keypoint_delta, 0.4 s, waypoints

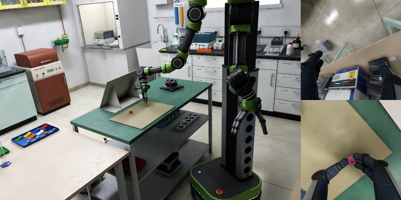R -115 796 1993, 0 100 0, -18 0 98, 11, tips 0 -14 144, 12 13 146, -12 14 146. L 384 582 983, -12 93 -35, 97 19 16, 126, tips 0 75 145, 12 -74 147, -12 -74 147. Base. Camera 848, -4 37 93, 100 9 0

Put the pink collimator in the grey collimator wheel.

R580457630490500510513500488t500507497i500494498m500493498 L501500500499500500499500500 B500500500
